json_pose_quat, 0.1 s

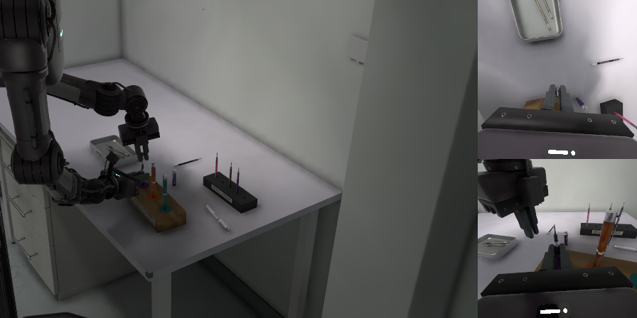R 324 163 75, 72 66 -21, 68 -74 0, 9. L 332 258 87, 12 18 -98, 98 14 14, 9. Base. Camera 204 -1386 998, 22 85 -48, 97 -22 6
{"right": {"position": [0.324, 0.163, 0.075], "rotation": [0.227, -0.724, -0.282, -0.587], "gripper": 0.009}, "left": {"position": [0.332, 0.258, 0.087], "rotation": [0.014, -0.648, -0.754, -0.108], "gripper": 0.009}, "base": [0.000, 0.000, 0.000]}

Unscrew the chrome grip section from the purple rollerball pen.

{"right": {"rotation": [0.228, -0.723, -0.282, -0.588], "gripper": 0.000}, "left": {"position": [0.331, 0.273, 0.061], "rotation": [0.020, -0.780, -0.622, -0.065], "gripper": 0.000}}
